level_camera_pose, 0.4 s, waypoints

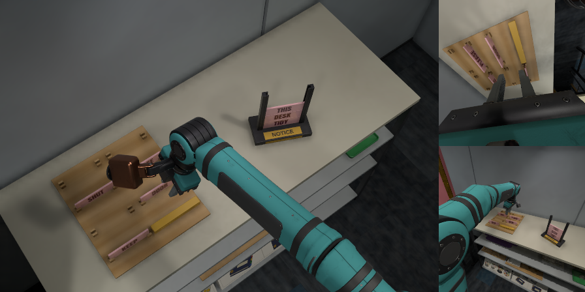R -94 1270 555, -28 96 -4, 48 10 -87, 30. Camera 2244, 2 89 46, 100 -2 0
R476817389472596496548510413030

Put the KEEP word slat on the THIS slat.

R448842362476595483559500419030
